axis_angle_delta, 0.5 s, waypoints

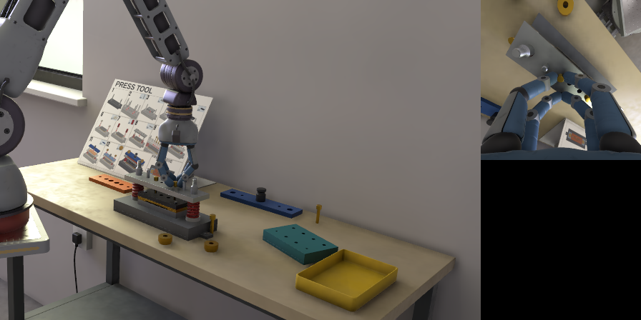R 712 72 909, 0 0 -100, -91 40 0, 6, tips 19 -11 147, 18 11 147, -18 7 146, -18 -5 146. Camera 214 -1160 1308, 46 85 -25, 89 -46 8

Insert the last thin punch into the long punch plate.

position: 0.1 0.0 0.2; rotation: -0.12 -0.18 -0.98 0.5; gripper: 1.1; thumb: 0.0 -0.2 0.0; index: 0.0 0.3 0.0; middle: 0.0 0.2 0.0; ring: 0.0 -0.2 0.0
